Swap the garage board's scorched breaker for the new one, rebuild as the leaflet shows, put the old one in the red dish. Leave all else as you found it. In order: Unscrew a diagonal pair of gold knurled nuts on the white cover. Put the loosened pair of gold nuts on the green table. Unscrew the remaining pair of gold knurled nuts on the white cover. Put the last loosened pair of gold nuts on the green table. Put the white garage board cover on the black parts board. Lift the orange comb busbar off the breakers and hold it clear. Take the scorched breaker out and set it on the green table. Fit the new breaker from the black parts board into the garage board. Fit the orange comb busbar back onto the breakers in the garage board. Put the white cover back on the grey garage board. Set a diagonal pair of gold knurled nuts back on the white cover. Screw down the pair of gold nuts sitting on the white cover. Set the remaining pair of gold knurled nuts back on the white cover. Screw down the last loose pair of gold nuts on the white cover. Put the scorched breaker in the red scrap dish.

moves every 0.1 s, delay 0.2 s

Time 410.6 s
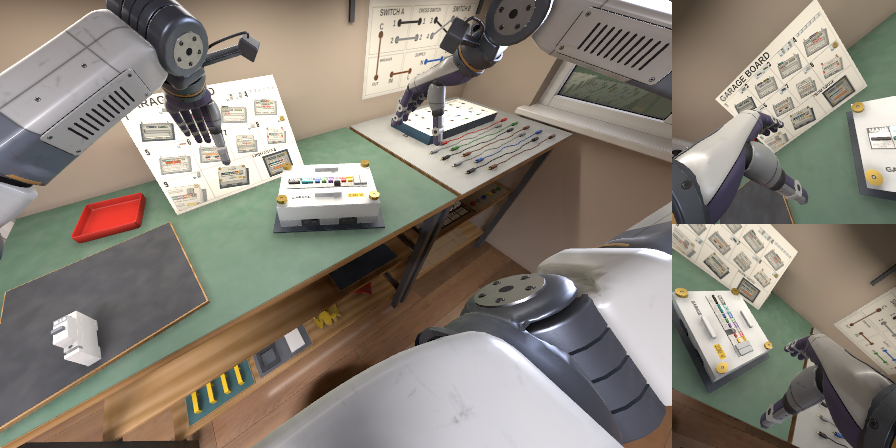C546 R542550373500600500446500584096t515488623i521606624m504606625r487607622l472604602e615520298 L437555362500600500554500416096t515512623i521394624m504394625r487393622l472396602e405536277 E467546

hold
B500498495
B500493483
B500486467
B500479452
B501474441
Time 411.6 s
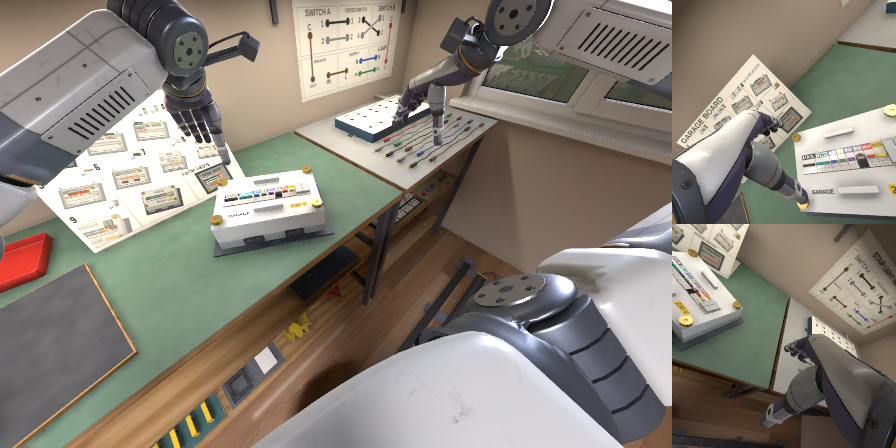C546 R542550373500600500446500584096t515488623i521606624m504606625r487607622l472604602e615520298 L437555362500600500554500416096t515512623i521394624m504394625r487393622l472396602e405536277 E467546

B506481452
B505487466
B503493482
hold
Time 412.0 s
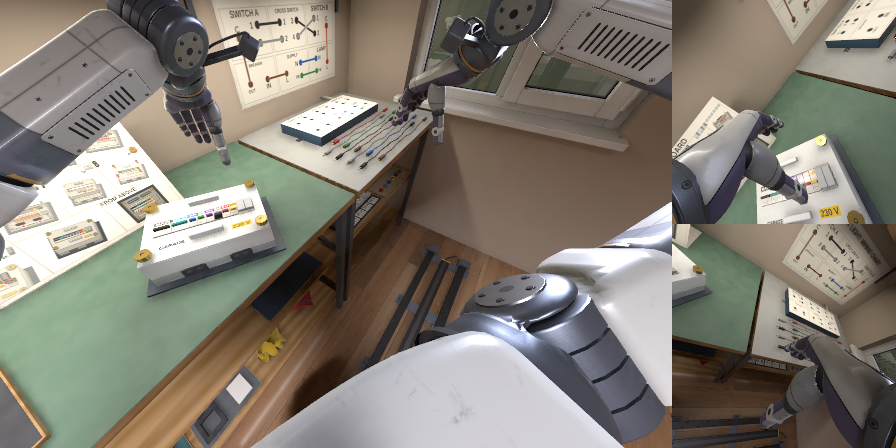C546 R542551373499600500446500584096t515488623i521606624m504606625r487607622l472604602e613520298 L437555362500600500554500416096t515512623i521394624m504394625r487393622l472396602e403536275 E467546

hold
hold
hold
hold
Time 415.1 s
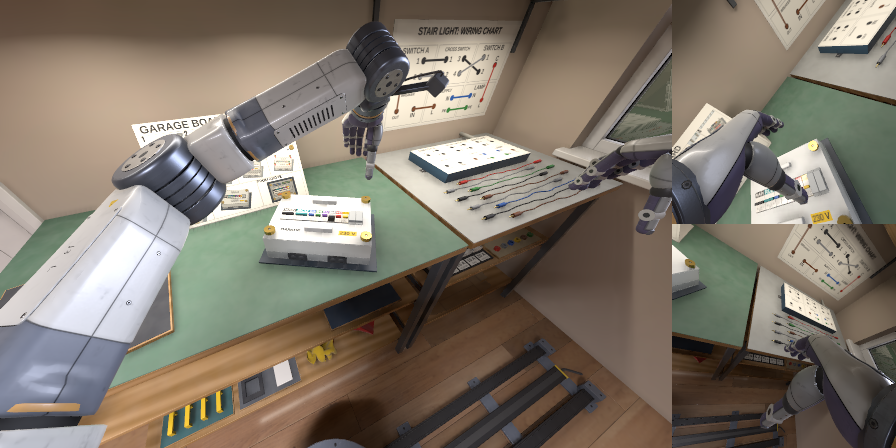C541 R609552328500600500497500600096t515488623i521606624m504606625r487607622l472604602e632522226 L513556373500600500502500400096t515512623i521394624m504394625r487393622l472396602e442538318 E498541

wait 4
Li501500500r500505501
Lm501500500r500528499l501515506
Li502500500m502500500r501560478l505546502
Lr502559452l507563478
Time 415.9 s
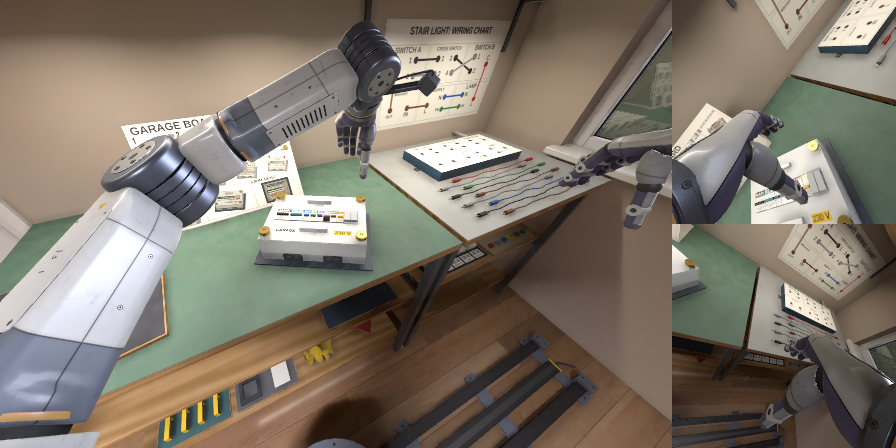C541 R608552329500600500497500600096t515488623i521606624m504606625r487607622l472604602e632522227 L512556374500600500503500400096t515512623i522394624m504394625r488396622l472396602e441538318 E498541

Lr504535447l506548454
Ll503520458
Lr500500488l500500479
Lr500500497l500498494
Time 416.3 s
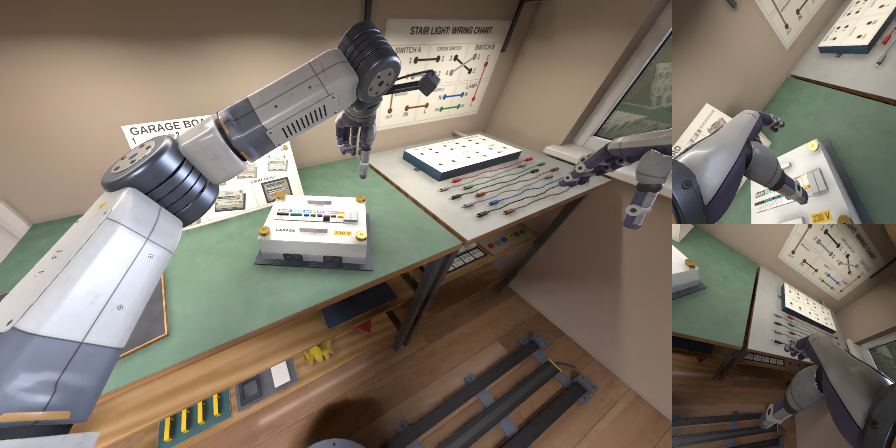C541 R608552329500600500497500600096t515488623i521606624m504606625r487607622l472604602e632522227 L512556374500600500503500400096t515512623i523394624m506394625r490460579l478460584e441538318 E498541

Ll500499497
Ri501500500r500495501 Ll501500498
Rm501500500r500472499l501485506
Ri502500500m502500500r501440477l505454502 Ll501501499
Rr502441452l507437478
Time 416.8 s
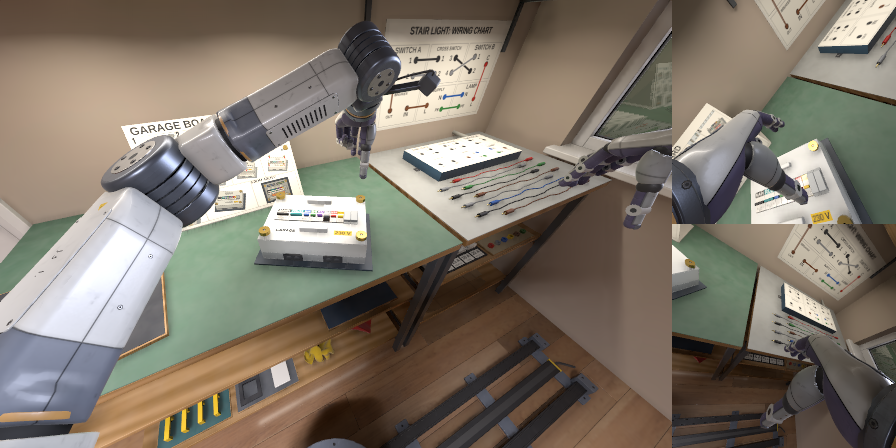C541 R608552329500600500497500600096t515488623i522606624m504606625r487604622l472604602e632522227 L512556374500600500503500400096t515512623i523394624m506394625r490460566l478460560e441538318 E498541

Rr505465447l506452454 Ll500500499
Rr502492467l504480457
hold
Rr500501497l501500496
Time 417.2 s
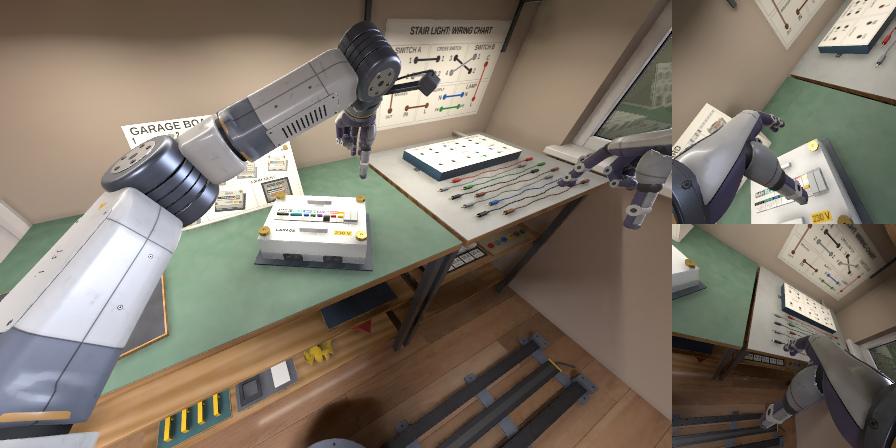C541 R608552329500600500497500600096t515488623i523606624m506606625r490540573l478537574e632522227 L512556374500600500503500400096t515512623i523394624m506394625r490460566l479461560e441538318 E498541

Rl501500498
Rr500500499
R501502500500501501500
R502504500500501503500l500501499e504510499
R503505500501501504500e505514500
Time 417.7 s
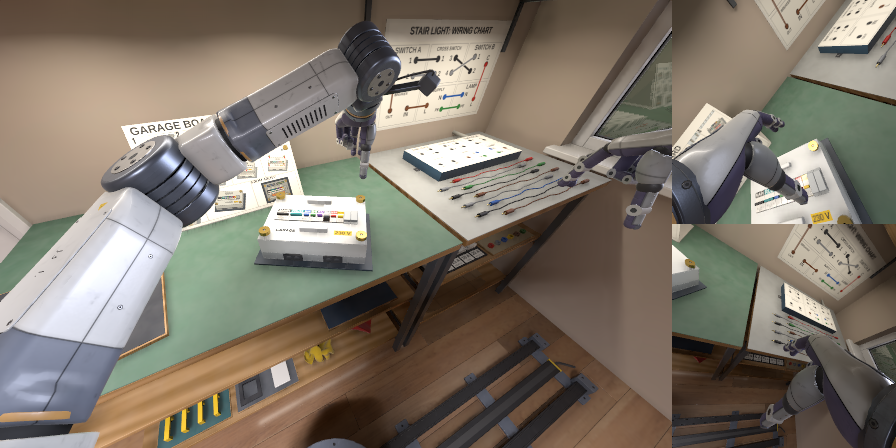C541 R608552329500600500497500600096t515488623i523606624m506606625r490541566l479538561e632522227 L512556374500600500503500400096t515512623i523394624m506394625r490460566l479461559e441538318 E498541

R504507500501501505500e506517500
R503509501501501506500e506519501
R501511503500501507500e507522503
R498512505500501508500e507524506
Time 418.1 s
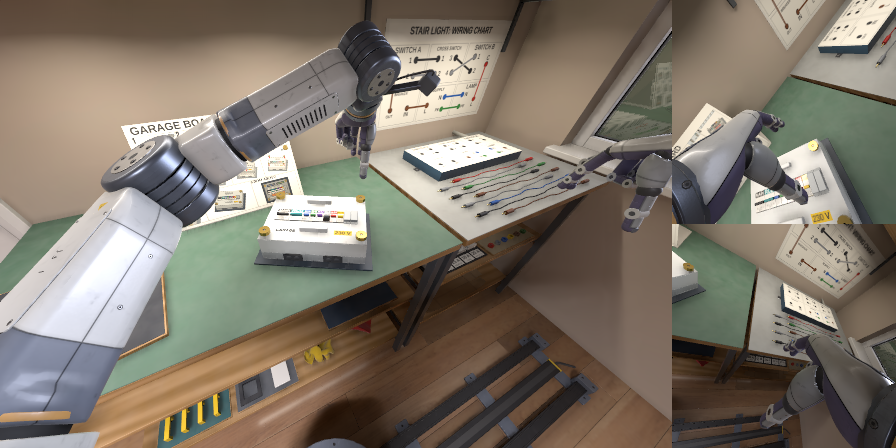C541 R609554329494600501499499600096t515488623i523606624m506606625r490540566l479539560e635529227 L512556374500600500503500400096t515512623i523394624m506394625r490460566l479461559e441538318 E498541

R496512506500500508500e507526508
R492513508500499508500e506526513
R488512511500498508500e506528516
R483512513500497508500e504526521
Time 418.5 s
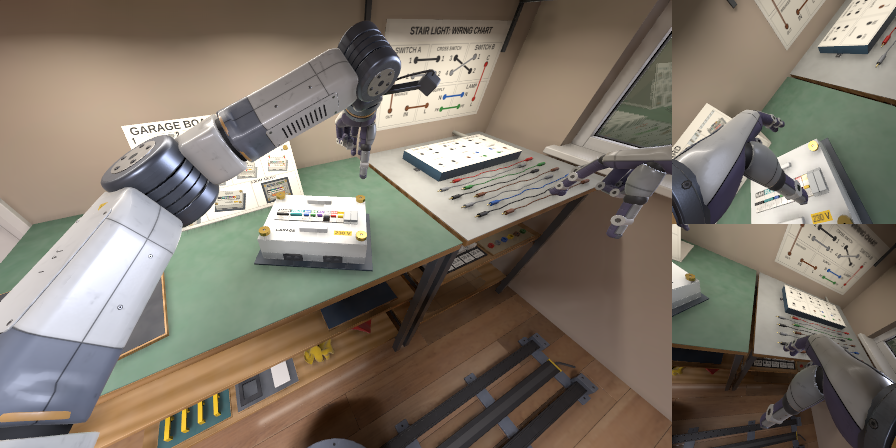C541 R608559331484599502499498600096t515488623i523606624m506606625r490540566l479539560e637536229 L512556374500600500503500400096t515512623i523394624m506394625r490460566l479461559e441538317 E498541

R478510515500496507500e503523525
R473508517500495506500e502521528
R469504518500494505500e499517531
R466502518500493503500e497513534 Le500500499
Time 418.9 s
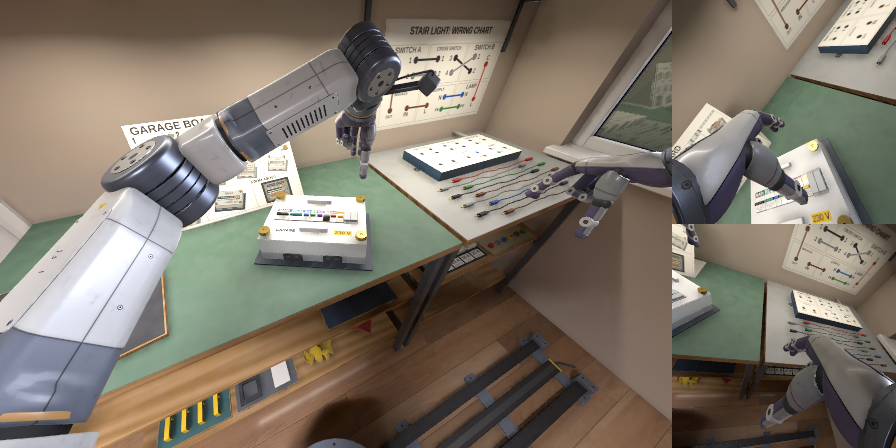C541 R600564337472596500495498600096t515488623i523606624m506606625r490540566l479539560e639549241 L512556374500600500503500400096t515512623i523394624m506394625r490460566l479461559e441537317 E498541

R464498518500493501500e495507536 Le501500500
R463494517500493499500e492501536
R463492515500493497500e492494535 Le500499500
R463491513501492496500e490490533
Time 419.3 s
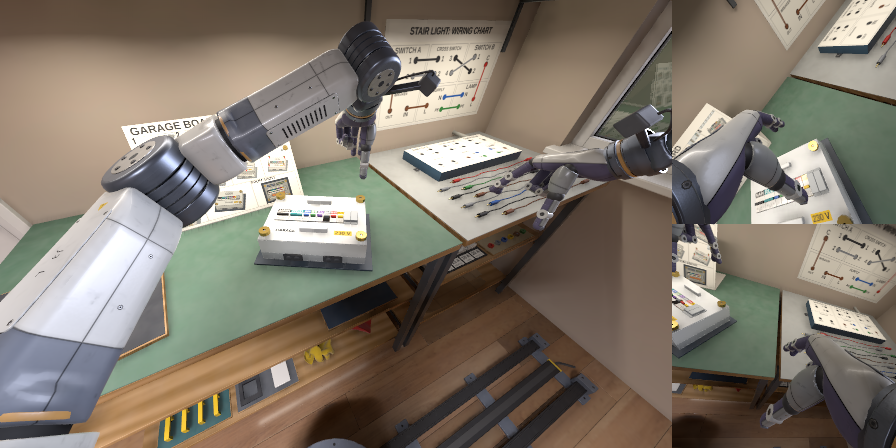C541 R585564344468595497485498599096t515488623i523606624m506606625r490540566l479539560e637552255 L512556374500600500503500400096t515512623i523394624m506394625r490460566l479461559e441537318 E498541

R465488511501493495500e489485531
R467488510501494493500e488483530
R470487508502495492500e488479525
R474487507502496492500e488478521
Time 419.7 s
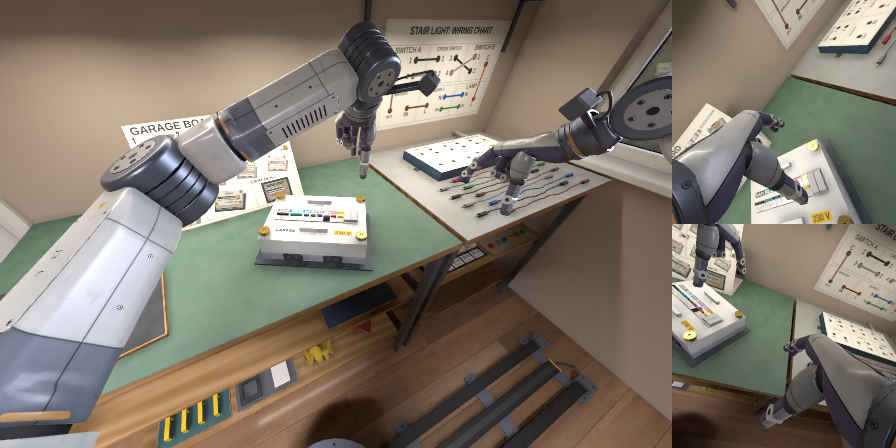C541 R571560349475597494475499597096t515488623i523606624m506606625r490540566l479539560e633547269 L512556374500600500503500400096t515512623i523394624m506394625r490460566l479461559e441537317 E498541

R478486505502497492500e488475517
R482487504502497492500e489476513
R485488503503498492500e490478510
R488490502503499493500e491482508
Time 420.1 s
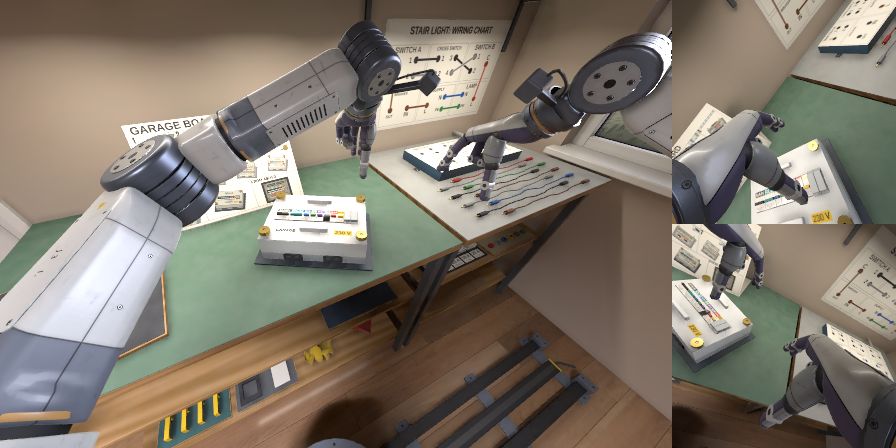C541 R562555352486599496470500595096t515488623i523606624m506606625r490540566l479539560e629539275 L512556374500600500503500400096t515512623i523394624m506394625r490460566l479461559e441537317 E498541

R490492502502499494500e492483506
R493493501501499495500e493485504
R496494501501500496500e495489502
R497497500
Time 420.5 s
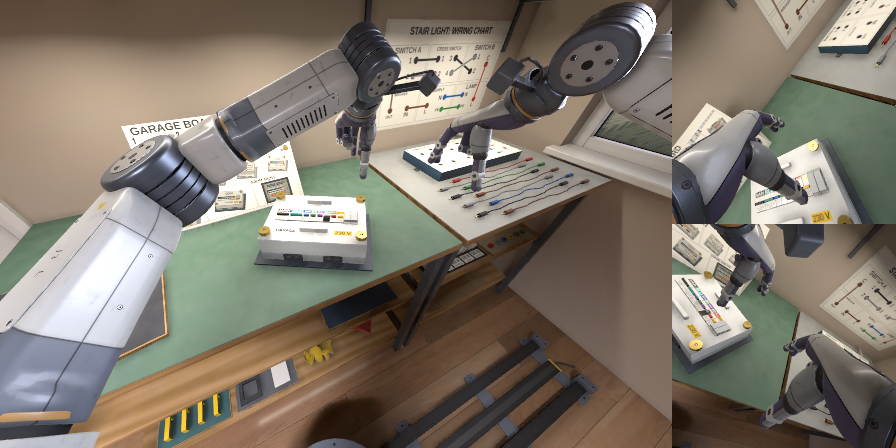C541 R556551353497600499467500595096t515488623i523606624m506606625r490540566l479539560e624530279 L512556374500600500503500400096t515512623i523394624m506394625r490460566l479461559e441538318 E498541

R499499500
hold
L500500500
hold
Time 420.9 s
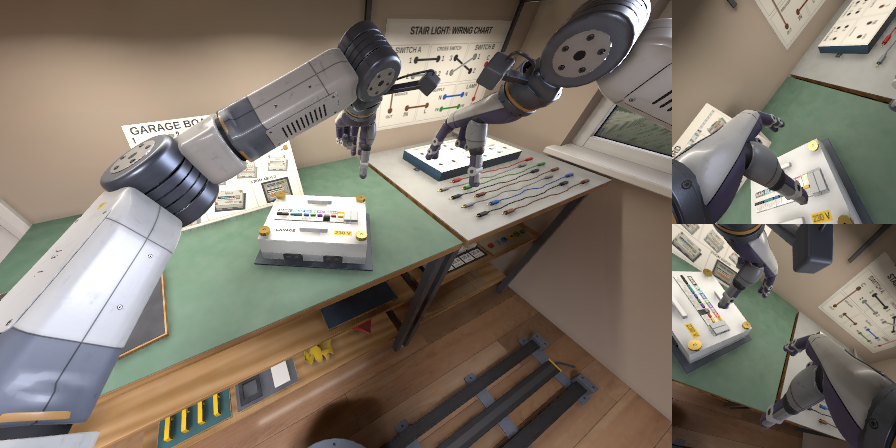C541 R555549353500600500467500595096t515488623i523606624m506606625r490540566l479539560e623528280 L512556374500600500503500400096t515512623i523394624m506394625r490460566l479461559e441537317 E498541

hold
R492499499501505500500t500508501i501489501m500492500 L492499502500505500500t500492501i501511501m500508500
R483499497501512500500t500512501i501485501m500488500 L482497505500512500500t500488501i501515501m500512500
R469498495500520499500t500513501i500486500m500488500 L468495509500521500500t500486501i500514500m500512500
R459498493500526499500t500512500i500489500m500488500 L457493511500528500500t500488500i500511500m500512500
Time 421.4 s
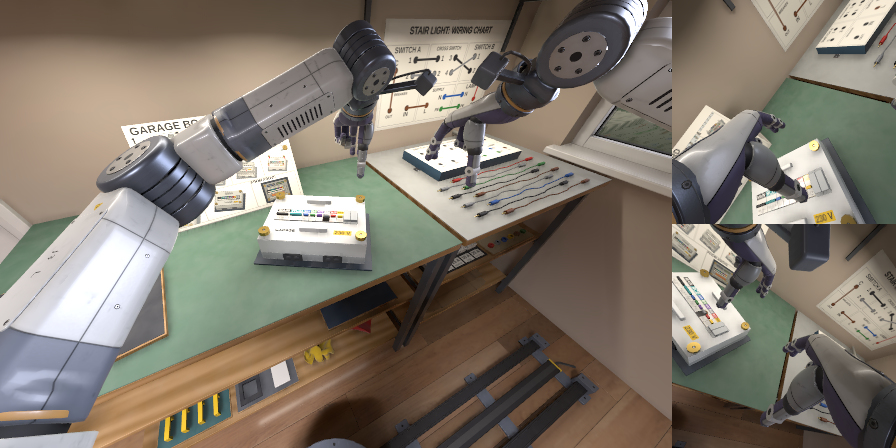C541 R553549353499600500472499596094t515492624i524599625m506602625r490540566l479539560e622528280 L510556374500600500498500400094t515508624i524401625m506398625r490460566l479461559e439538318 E498541

R452498492500531499500t500513500i500488500m500488500e458464527 L451492513500532500500t500487500i500512500m500512500
R450498492500533500500t500513500i500487500m500488500e449462528 L449492513500534499500t500487500i500513500m500512500
R451497492500533500500t500512500i500488500m500488500e442464527 L450491514500534499500t500488500i500512500m500512500
R454497492500532500500t500510500i500495500m501489500e439469525 L450492514500535500500t500490500i500505500m500511500
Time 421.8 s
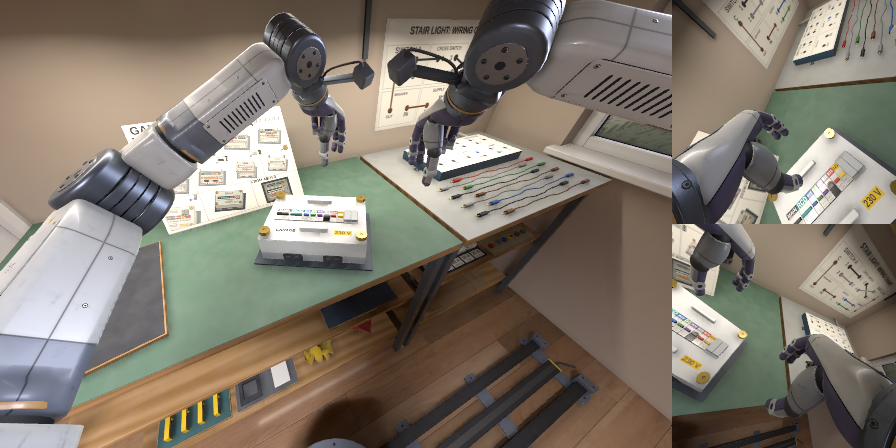C541 R535548350500600500516500599057t515510624i524580625m506584625r490540566l479539560e606513292 L491552379500600500454500411057t515490624i524420625m506416625r490460566l479461559e420543315 E498541

R459498493500529500500t500503500i500497500m501495500e443476519 L450492514500535500500t500497500i500503500m500505500
R466499494501523500500t500502500m500496500e451479510 L452493513500533500500t500498500m500504500
R476499496500517500500t500502500i500498500e463482502 L458493511501529500500t500498500i500503500
R485499497500511501500t501516497i499491499m499491498r500500498l500500498e475485498 L466493509501525501500t501485497i499509499m500508498r500499498l500500498
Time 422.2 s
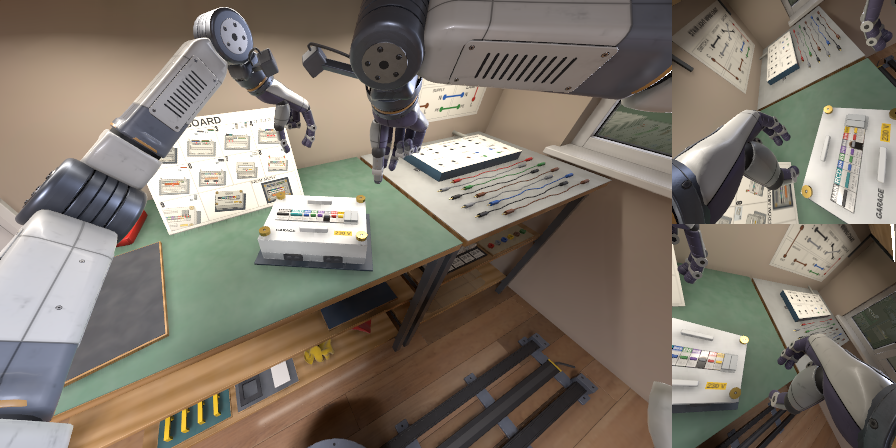C541 R517548347501600501554499584042t515518624i524574625m507575625r490540566l479539560e583503299 L470549385501600499418500443041t515482624i524426625m506425625r490460566l479461559e414543314 E498541

R494499498500505501500t500506499i500497499m500497499r500500499l500500499 L476495507501518501500t500494499i500503499m500503499r500500499l501500500
Rt500498500i500502500m500501500r500500501 L485497504500512501500t500502500i500498500m500499500r500500501l500500501
R501500500500500500500r500500501l500500501 L493499502500506501500r500500501
hold
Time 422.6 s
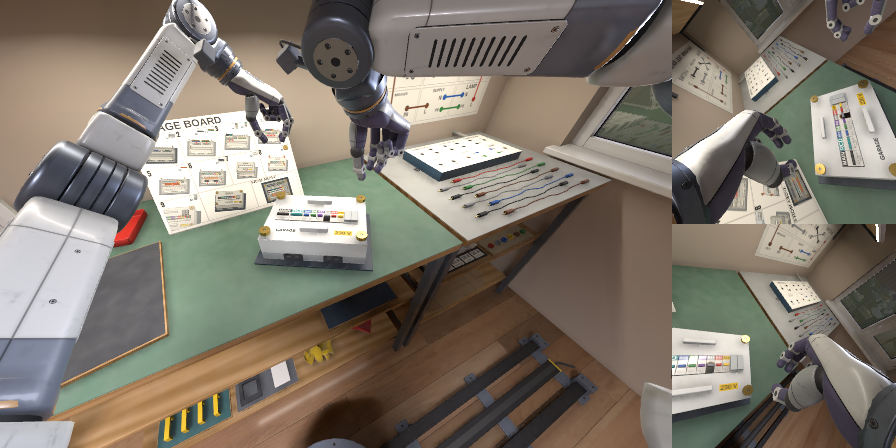C541 R513547346500600501562499578027t516527623i523569625m506569624r490540565l479539559e576499299 L459547388501600500406501466027t516473623i523432625m506430624r490460565l479461559e418538314 E498541

hold
hold
hold
hold
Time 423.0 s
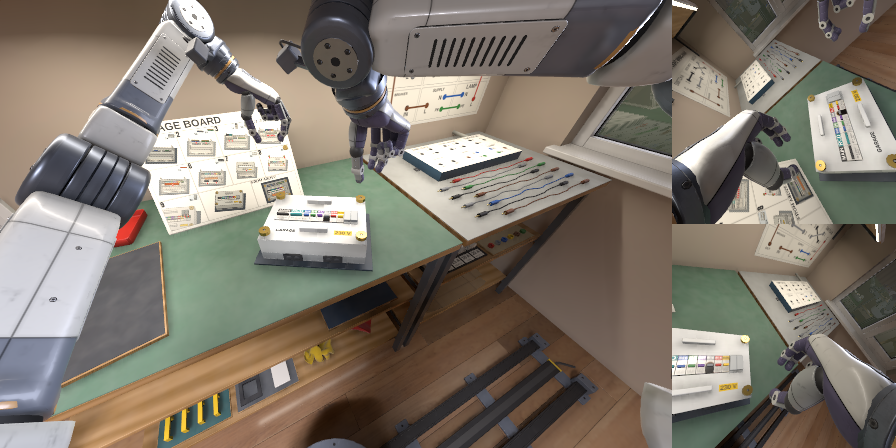C541 R513547346500600501562499578038t515520624i524573625m506573625r490540566l478539560e576499299 L458547388500600500405500469038t515480624i524427625m506427625r490460566l478461560e420536314 E498541

hold
R500502500 L499502500
R500507500e499507500 L499507500e500507500
R500515501e499515500 L500515500e500514500
R500522501e499521500 L501522500e500521500
R500526501e500524502 L500526501e498526500
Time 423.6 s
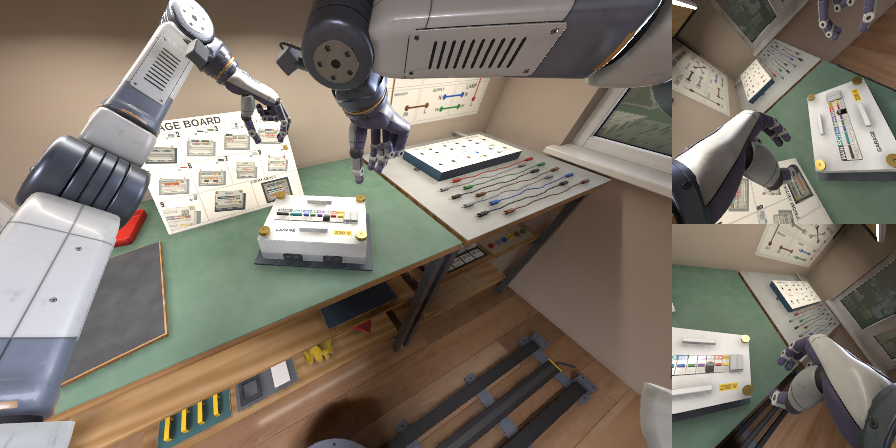C541 R513548346500600501562499579038t515520624i524573625m506573625r490540566l478539560e576499299 L458548389500600500405500469038t515480624i524427625m506427625r490460566l478461560e419537314 E498541

R500526500e500523502 L500526500e498526500
R500523500e500522501 L500523500e499523500
R500520500e500521500 L500520500e500520500
R500520499e499521500 L500520500e500520500
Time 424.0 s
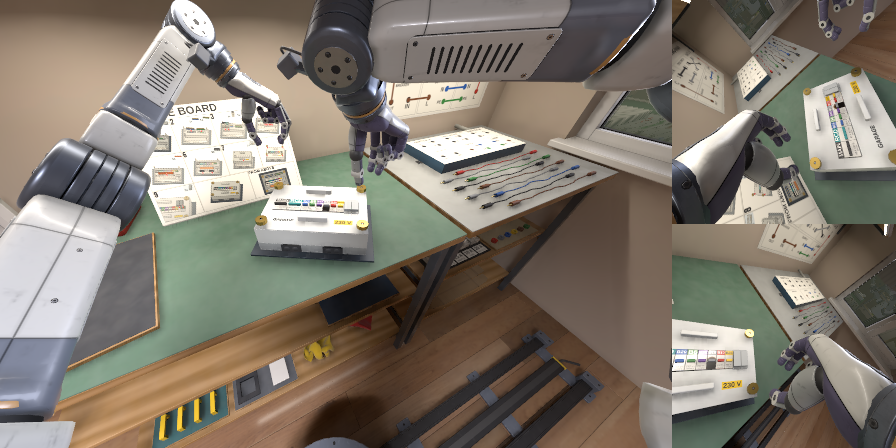C541 R513549346500600501562499579038t515520624i524573625m506573625r490540566l478539560e576500300 L458549388500600500405500469038t515480624i524427625m506427625r490460566l478461560e419539314 E498541

R500522500e500521500 L500521500e500521500
R500521500e499521500 L500520500e500521500
R500520500e499521500 L500520500e500521500
R500520500e499521500 L500520499e500521500
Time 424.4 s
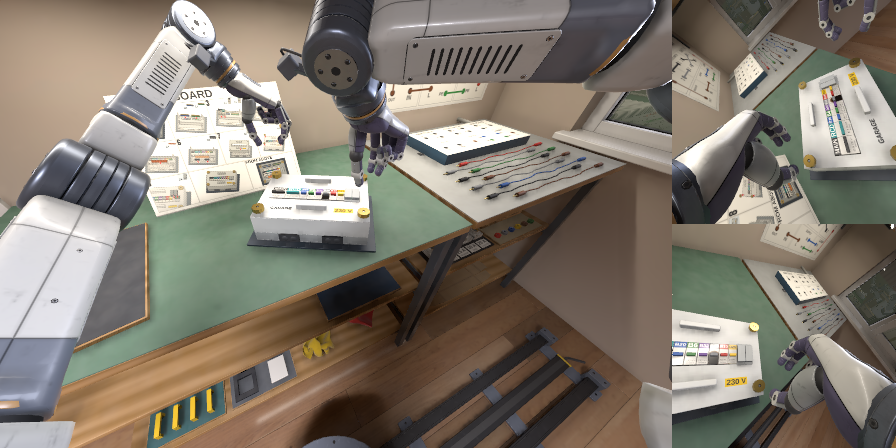C541 R513549346500600501562499579038t515520624i524573625m506573625r490540566l478539560e576500300 L458549389500600500405500469038t515480624i524427625m506427625r490460566l478461560e419539314 E498541

R500518500e499520499 L500519500e501519500
R500513500e499517498 L500514500e503514500
R500506500
hold
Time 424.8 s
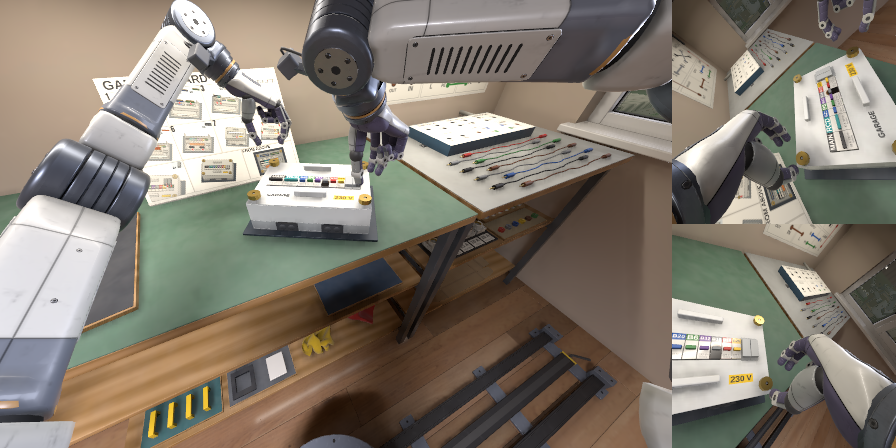C541 R513548346500600500562499579038t515520624i524573625m506573625r490540566l478539560e576500299 L458548389500600500405500469038t515480624i524427625m506427625r490460566l478461560e419538314 E498541

hold
hold
hold
hold
